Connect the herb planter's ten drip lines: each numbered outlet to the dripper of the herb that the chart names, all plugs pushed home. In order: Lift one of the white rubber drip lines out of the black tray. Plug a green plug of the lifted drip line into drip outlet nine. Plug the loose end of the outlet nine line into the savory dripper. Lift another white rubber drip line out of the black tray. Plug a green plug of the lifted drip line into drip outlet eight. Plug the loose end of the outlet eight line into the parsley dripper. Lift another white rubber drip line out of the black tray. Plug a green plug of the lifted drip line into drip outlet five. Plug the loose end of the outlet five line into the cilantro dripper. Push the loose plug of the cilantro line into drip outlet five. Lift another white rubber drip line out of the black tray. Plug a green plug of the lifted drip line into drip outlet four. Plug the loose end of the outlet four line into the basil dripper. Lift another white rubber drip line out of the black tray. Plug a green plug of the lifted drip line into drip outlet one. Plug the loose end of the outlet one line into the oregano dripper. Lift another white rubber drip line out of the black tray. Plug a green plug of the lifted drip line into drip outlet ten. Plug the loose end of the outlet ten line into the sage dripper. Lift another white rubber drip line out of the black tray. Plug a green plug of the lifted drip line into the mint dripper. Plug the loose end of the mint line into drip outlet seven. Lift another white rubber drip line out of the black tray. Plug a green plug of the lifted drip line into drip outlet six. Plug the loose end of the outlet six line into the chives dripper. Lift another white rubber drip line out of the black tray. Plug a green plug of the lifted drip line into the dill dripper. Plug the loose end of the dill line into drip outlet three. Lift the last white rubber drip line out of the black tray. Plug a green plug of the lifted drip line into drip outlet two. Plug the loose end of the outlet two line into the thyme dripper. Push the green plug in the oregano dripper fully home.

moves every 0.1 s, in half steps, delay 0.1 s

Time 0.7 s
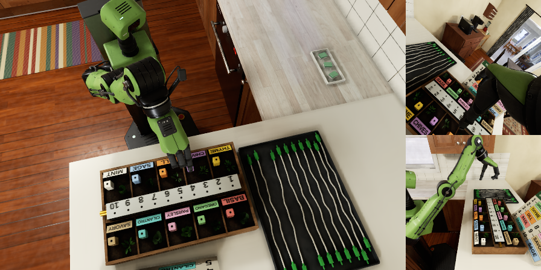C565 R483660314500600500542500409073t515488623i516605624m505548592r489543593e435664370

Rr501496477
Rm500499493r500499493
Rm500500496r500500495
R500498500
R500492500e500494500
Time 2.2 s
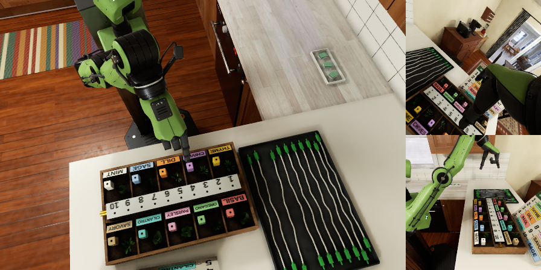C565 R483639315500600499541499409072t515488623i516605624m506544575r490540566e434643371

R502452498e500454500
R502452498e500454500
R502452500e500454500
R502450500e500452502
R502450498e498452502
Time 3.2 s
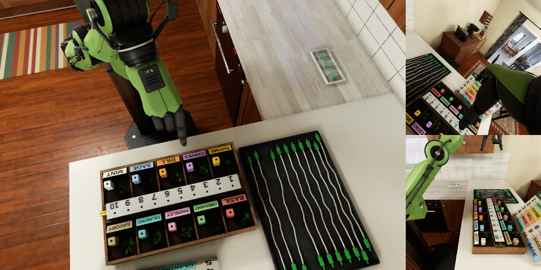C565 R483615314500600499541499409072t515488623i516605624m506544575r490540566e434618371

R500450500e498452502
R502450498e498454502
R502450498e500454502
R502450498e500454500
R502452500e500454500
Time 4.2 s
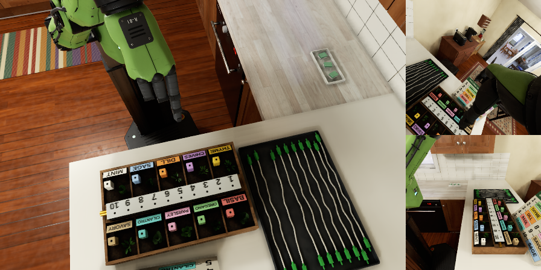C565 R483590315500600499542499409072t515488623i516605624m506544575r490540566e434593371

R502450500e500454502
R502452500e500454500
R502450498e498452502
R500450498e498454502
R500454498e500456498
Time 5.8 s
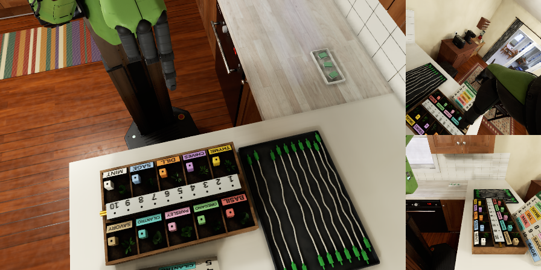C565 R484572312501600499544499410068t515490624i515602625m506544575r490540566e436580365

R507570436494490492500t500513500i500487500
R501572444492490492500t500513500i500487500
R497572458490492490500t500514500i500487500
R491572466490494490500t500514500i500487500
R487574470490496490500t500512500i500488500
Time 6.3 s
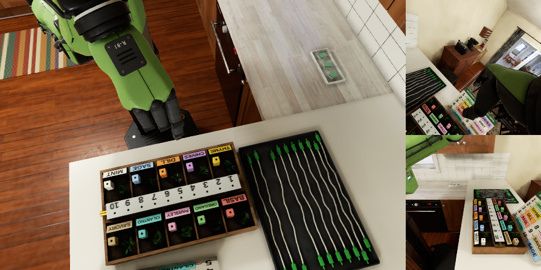C565 R485591297510599492551488415037t515511624i515582625m506544575r490540566e439608350

R483576472490496490500t500510500i500488500
R479580476488498490500t500508500i500488500
R474580485488500490500t500508500i500489500
R468584495488500490500t500509500i500495500
R462586501486502492500t500500499
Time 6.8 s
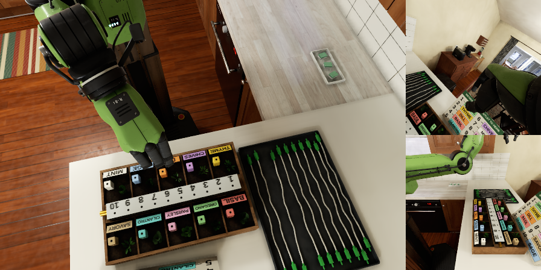C565 R480611291519596482551474418013t515525624i515564625m506544575r490540566e437638347

R458590505486502492500t501510497i502488496m500500498r500500498
R456592511488504492500t500502500i500498500m500500499r500500499
R452596515488506494500t500502501
R448594519488506496500t499499502m500500501r500500501
R449592523490506496500t500508498i501492498m500499500r501500500
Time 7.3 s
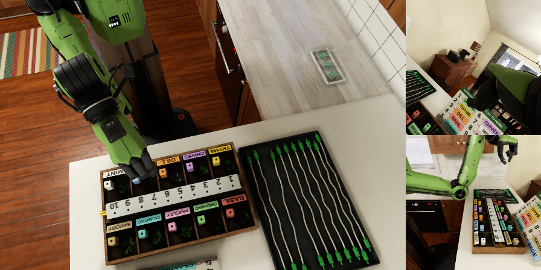C565 R468636293525592469546461420006t515531624i516561625m506544574r490540565e430670354

R451590527492506498500t502520493i504480492m500500497r500500497
R449592527492508500500t500499500i500502500m500500501r500500501
R449590529494508500500t499493502m500500501r500500501
R449590529494508502500
R447588531494508504500
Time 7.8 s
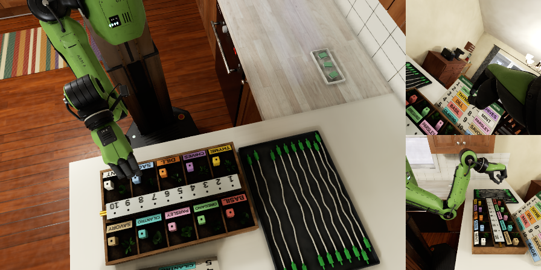C565 R455660300524589460540454421003t515534624i516559625m506543574r490540566e417695370

R447588533494506504500
R447586533496506506500
R447586535496506506500
R447584535496504508500
R445584537496504508500
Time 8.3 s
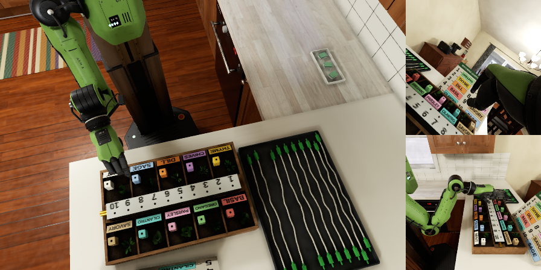C565 R441683309517587455538452421006t515531624i516561625m506543574r490540566e397710392

R445582541494502508500
R447580543494500510500
R451572543496498510500
R457562539496496508500
R467548531498496506500
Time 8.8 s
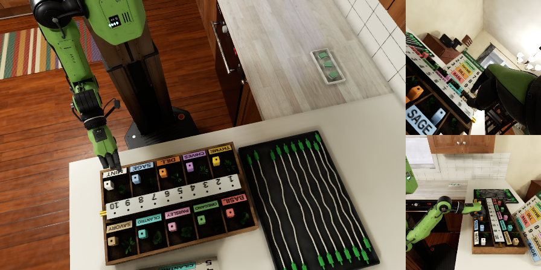C565 R427703320510587451542452423006t515531624i516561625m506543574r490540566e374712414

R477534525498496504500
R488518512
R496506504
hold
hold
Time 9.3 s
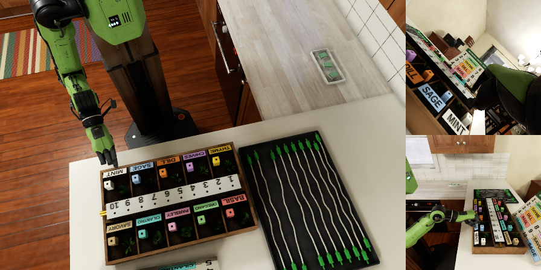C565 R422709324509586450545451425006t515531624i516561625m506543574r490540566e366711419

hold
B500500503
B500500509
B500500517
B500500524
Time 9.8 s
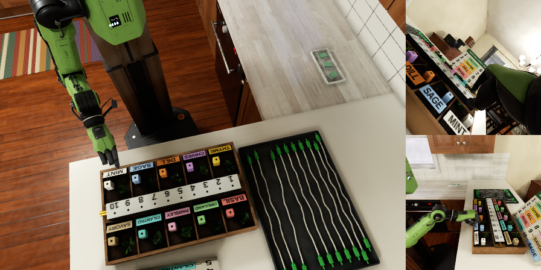C565 R425709324511586450547452426006t515531624i516561625m506543574r490540566e367711418

R502500500 B500500530
R502500500 B500500537
R502500500 B500500543
B500500549
B500500554
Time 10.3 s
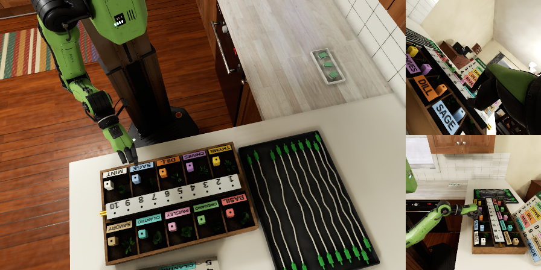C565 R443709326517586452557452433006t515531624i516561625m506543574r490540566e373711411

R502500502 B500500560
B500500564
B500500569
B500500573
B500500576
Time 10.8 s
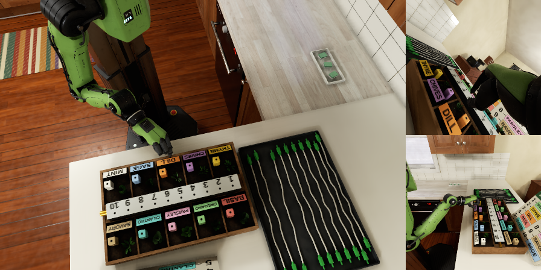C565 R473709335528586458571452449006t515531624i516561625m506543574r490540566e384711401

R502500500 B500500579
B500500582
B500500584
B500500586
B500500587
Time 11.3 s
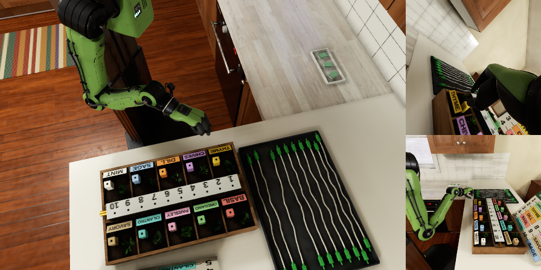C565 R505709356540586468583452472006t515531624i516561625m506543574r490540566e401711392

B500500588
B500500587
B500500587
B500500586
B500500585
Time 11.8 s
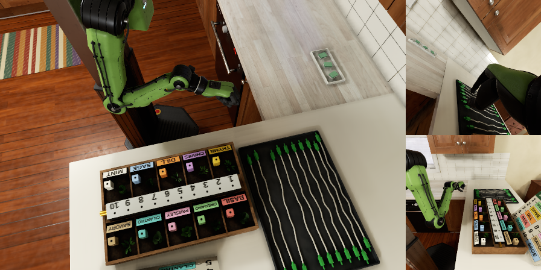C565 R530709387548586482588452500006t515531624i516561625m506543574r490540566e420711389

B500500582
B500500579
B500500575
B500500571
B500500567
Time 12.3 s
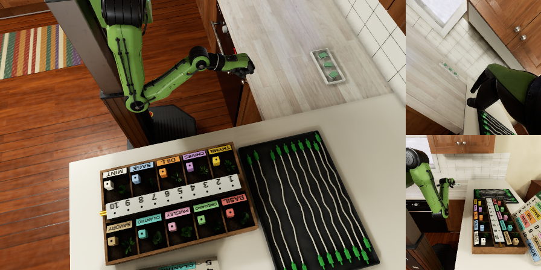C565 R544709421551586497584452525006t515531624i516561625m506543574r490540566e438711391

B500500563
B500500558
B500500552
R498500498 B500500546
B500500540
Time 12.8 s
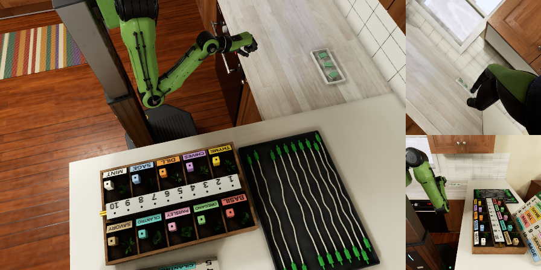C565 R547709446550586507577452541006t515531624i516561625m506543574r490540566e449711395

B500500535
B500500528
R500500500 B500500521
B500500514
R500500498 B500500507
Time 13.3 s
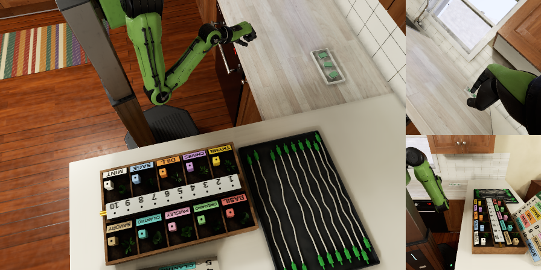C565 R547709458549586512573452549006t515531624i516561625m506543574r490540566e455711398

B505500502
B516500500
B532500500
B546500500
B555500500
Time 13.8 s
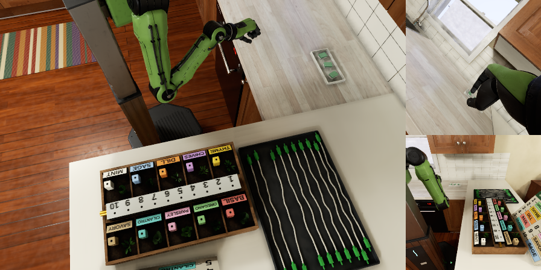C565 R556709464550586512572451549006t515531624i516561625m506543574r490540566e465711403

B557500500
B554500501
B547500501
B535500501
B519500500
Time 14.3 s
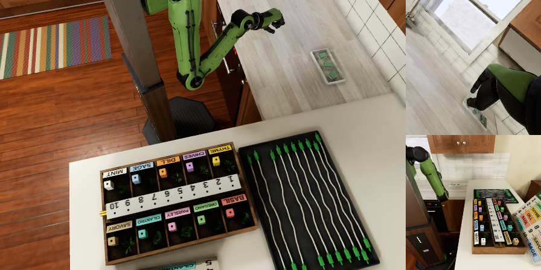C565 R581709477549586512573452549006t515531624i516561625m506543574r490540566e488711416

B505500497
B499500488
B499500476
B500500464
R506502500 B500500453
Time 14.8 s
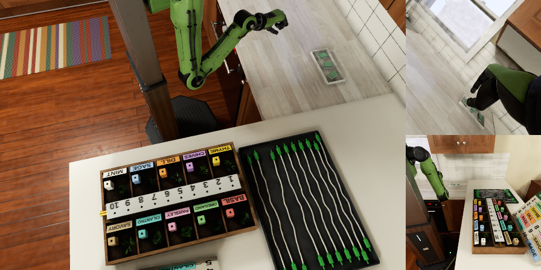C565 R581709469550586509575451545006t515531624i516561625m506543574r490540566e486711414

B500500443
B500500436
R496498498500500500500 B500500429
B500500424
R500500500 B500500420
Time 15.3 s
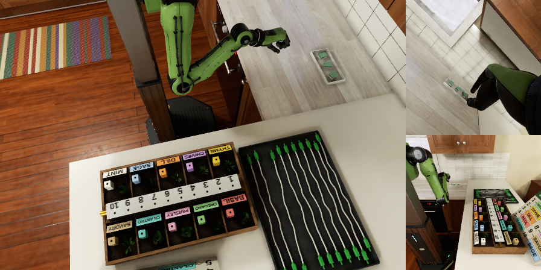C565 R578709439551586497584452525006t515531624i516561625m506543574r490540566e473711408

B500500420
B500500420
B500500422
B500500426
B500500432
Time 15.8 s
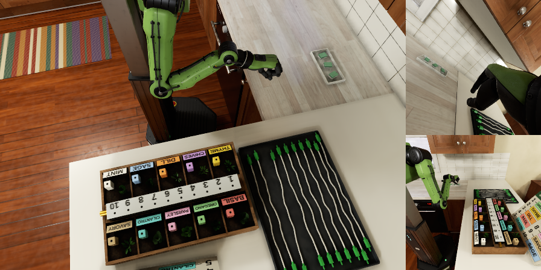C565 R564709405548586483588452500006t515531624i516561625m506543574r490540566e454710405

B500500440
R502500500 B500500450
B500500460
R502500502 B500500471
B500500482
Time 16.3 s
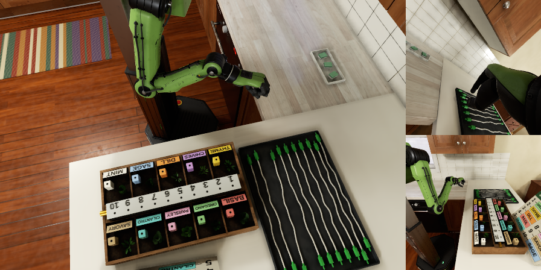C565 R552709387544586475586452485006t515531624i516561625m506543574r490540566e444711407

hold
R502498502
hold
R502500500
hold
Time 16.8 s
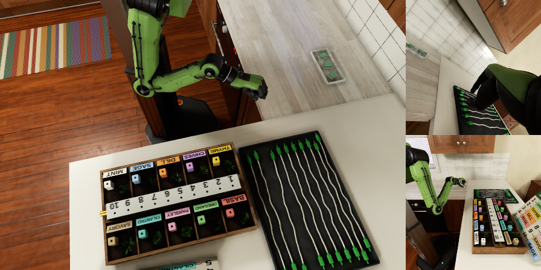C565 R551709386543586474586452484006t515531624i516561625m506543574r490540566e443711408

hold
R505518478494500508500
R509538454486500514500
R508552434480500520500
R506558426481500522500
R514560424483502524500
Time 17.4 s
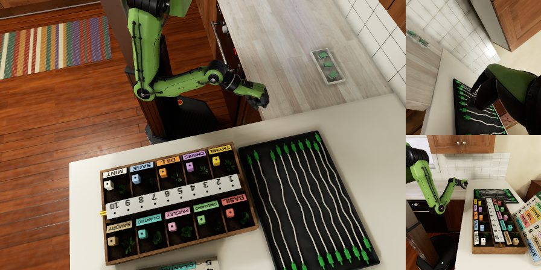C565 R552718376533588465591461489006t515531624i516561625m506543574r490540566e445709398

R522560425485504522500
R524560425487504522500
R516560424487502524500
R494550420485502524500
R472538417483502524500
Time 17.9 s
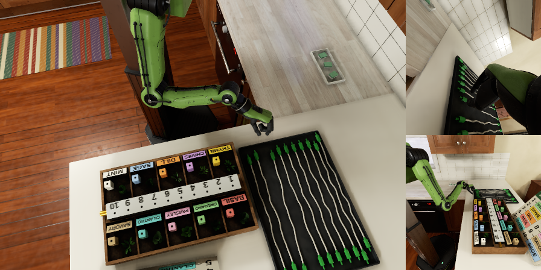C565 R556734356513587453598480490006t515531624i516561625m506543574r490540566e454707390

R460528423483502522500
R461526435486502518500
R469530453490500512500
R481530470494500508500
R492520486
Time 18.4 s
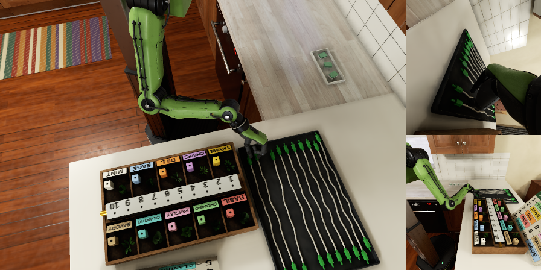C565 R546742339499582443599495491006t515531624i516561625m506543574r490540566e451703383

hold
hold
R500498502500500500500
hold
hold
hold
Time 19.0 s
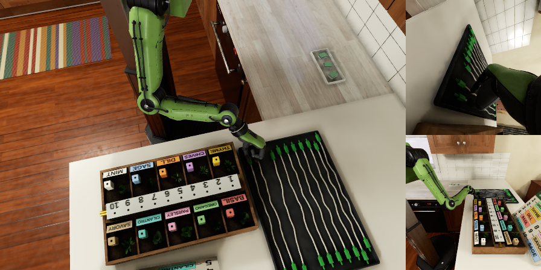C565 R546744338498582443600496491006t515531624i516561625m506543574r490540566e451703383

R496512490500502500500
R492524480502504500500
R494528484
R498526492
R500516498
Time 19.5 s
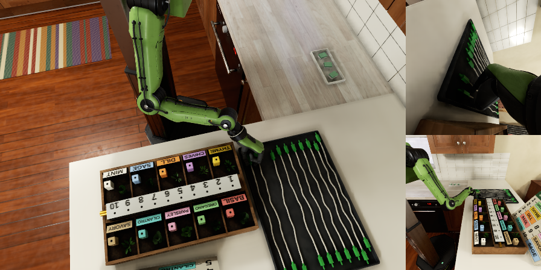C565 R544749335497583444599497489006t515531624i516561625m506543574r490540566e452703383

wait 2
Rt502501500
Rt502506499i500497499m500500499r500500499
Rt503510498i501492498m500500497r500500497
Rt502511497i501491497
Ri501493498m500500497r500500497
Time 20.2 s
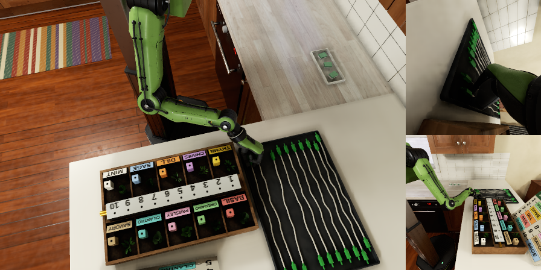C565 R544750335497583444599497489000t515538623i516556624m506544572r490540563e452703383

Rt501506498m500500497r500500497
Rt501502500i500498500m500500497
Rt501499501i500501501m500500497r500500497
Rt501500500m500500497r500501498
R500500500t501501500i500499500
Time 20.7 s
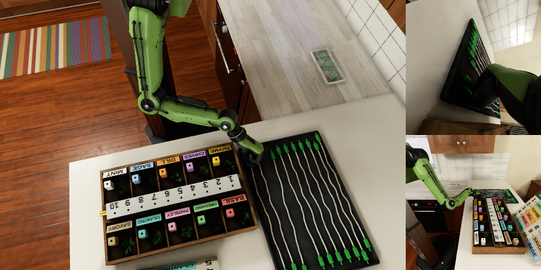C565 R544750335497583444599496489000t514538623i516557624m506544568r490541559e452703383

R500496500t501504499i500497499
R502478502t501503500i500498500r500501499
R502460508498502500500t501502500r500501500
R495458532502500500500
R487468558504498500500t500503499i500497499
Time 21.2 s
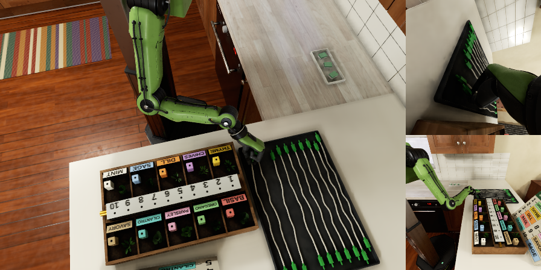C565 R544743338497583444599496489000t515538624i516556625m506544566r490542559e450703382

R482478576508494500500m500500501
R482488582508494502500
R482496582510494502500t500502500i500498500
R482500582510492502500t500499501i500501501m500500507r500498507
R480504582510492502500t500500501i500499501
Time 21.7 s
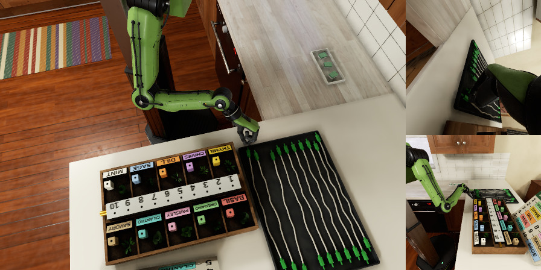C565 R540740359499587450600498494000t515540623i516554625m506543568r490542560e444706392

R480506584512492500500t500502501i500498501
R480510584512492500500i500497501
R480514584512490498500t500501500i500498500
R487514560508492498500t500507498i501492497m500500499r500500499
R495508528t501512496i502488495m500500497r500500497
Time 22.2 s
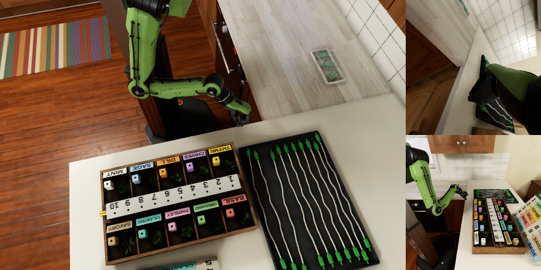C565 R535743379504591459600497502000t515540625i517551625m506544574r490540566e438709407

Rt500505499i500498499
Rt501504499i500501500m500500497
R500500500t501503499m500500501r499500500
Ri500502501r500500502
Rm500500503
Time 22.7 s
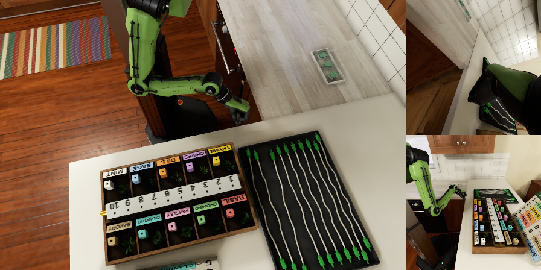C565 R535743380504591459600497502000t515539625i517550625m506544572r490540563e438710408

Rt500504499i500501500r500500502
Rt501508498i501495498m500500499r500500499
R506498492498500500500t501507498i501496498
R517494468492498496500t501502499i500501500m500500499r500500499
R535490445486498494500t500495499i498509501m500500502r500500501
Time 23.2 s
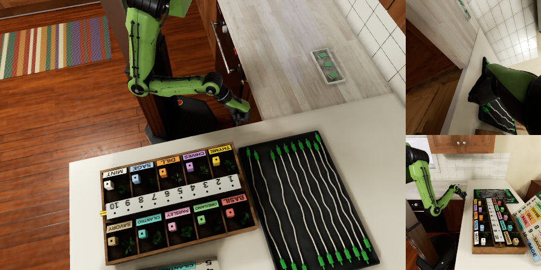C565 R536743377505590457600496503000t515539625i517550625m506544572r490540564e439709406

R552488431486498492500t500491499i498513500r500500502
R562488427486500492500i498513500r500500502
R556492421484500494500t500495500
R534494419484500498500
R498498420484500502500
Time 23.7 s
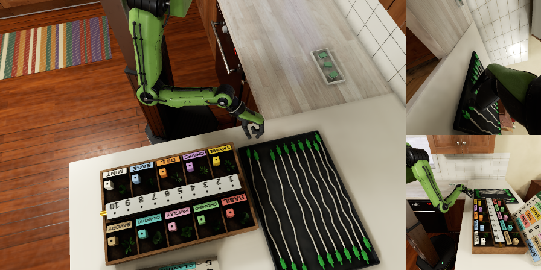C565 R549740357509583445600492504007t514531624i515563625m506544574r490540566e449708394

R470506427484500504500
R467520447488498504500
R477524469494498504500t501501500
R492516488
Rt500501500
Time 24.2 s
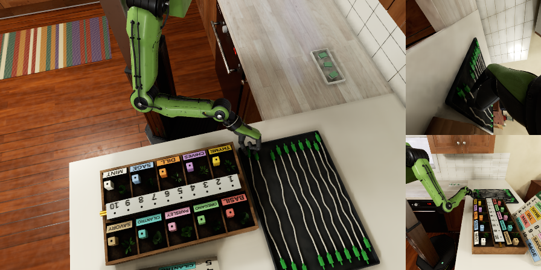C565 R543744345506578438600496505007t515531624i515563625m506544574r490540566e445704386

R500500500
hold
hold
hold
hold
R500512492500502500500
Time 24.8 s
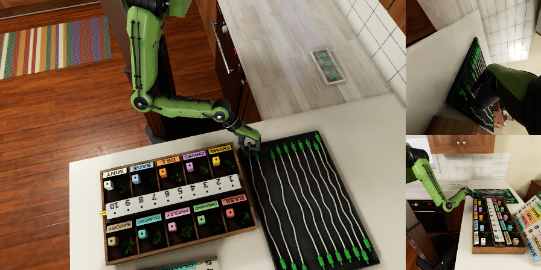C565 R543744345506578438600496505007t515532624i515563625m506544574r490540566e445704386

R498524482502504500500
R498528486
R500524494
R502514500
R500504502500500500500
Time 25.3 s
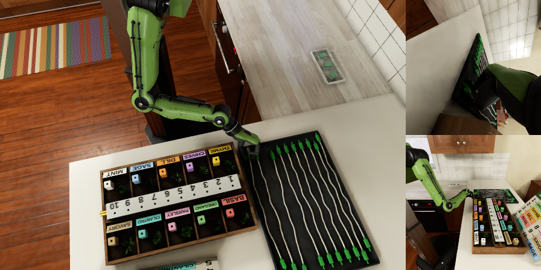C565 R543750342506579439600496504006t514532624i515563625m506544574r490540566e446704386

Rt501500500
Rt502500500i500500501
Rt501503500i500498500
Rt501504500i500496500
Ri500495500
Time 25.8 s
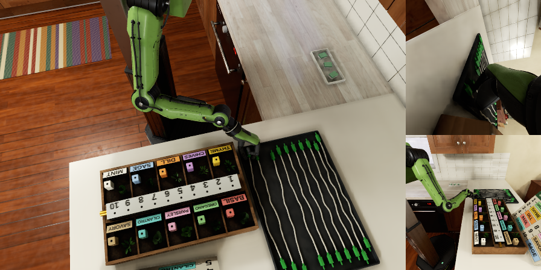C565 R543750342506579439600496504004t514533624i515561625m506544574r490540566e446704386

Rt501504500i500496500
Rt502504500i501495500
R500502498t501504500i501494499
Rt501504500i501494499
Rt501504500i501493499
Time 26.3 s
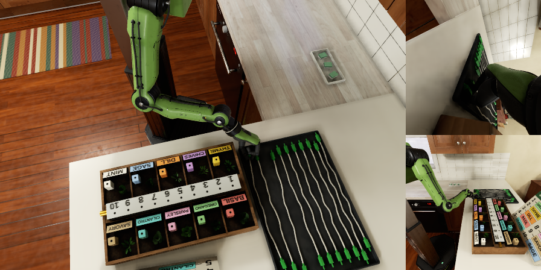C565 R543750342506579439600496504000t514538624i516557626m506544574r490540566e446704386

Rt501502499i501495499
R500498500t501507498i501490497m500500498r500500498
R500480500t502513496i503485495m500500497r500500497
R502460508498500500500t501512497i502488496m500500497
R499456536502498500500t501508498i501492497m500500497r500500497
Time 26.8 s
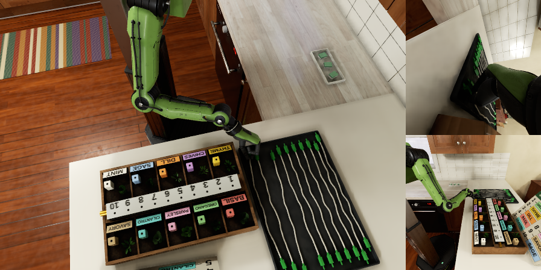C565 R543746343505579439600496504000t515538625i517555626m506544571r490540563e445704385

R495466564506496502500t500507498i500492498m500500497r500500497
R492480580508494502500m500500497
R492490586508492502500t501508498i502491497m500500497r500501498
R492498588510492502500
R492502588510492500500
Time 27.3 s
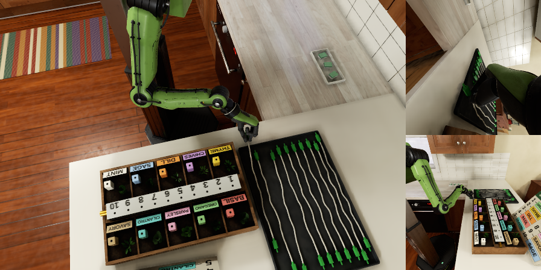C565 R542741363508583444600497509000t515539625i517555626m506544567r490541560e442708396

R492508588510490498500i501491497
R490514588510490498500
R492518586510490498500
R492526582510492496500
R494540576510494494500
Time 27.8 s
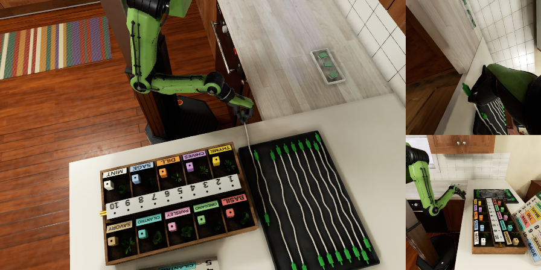C565 R540745385514587453598493517000t514539625i516555626m506544567r490541560e439711416

R494548568512498494500
R493544556510500496500
R495536544508500498500
R499520526
hold
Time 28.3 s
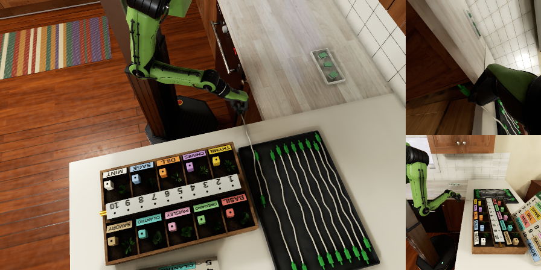C565 R539754398518590460598488518000t515539625i516555626m506544567r490541560e437710430

hold
hold
R500500502t501505498i501493498m500500501
Rt501498499i500501499m500500504r500500503
Rt500489500i499510500m500500506r500499505
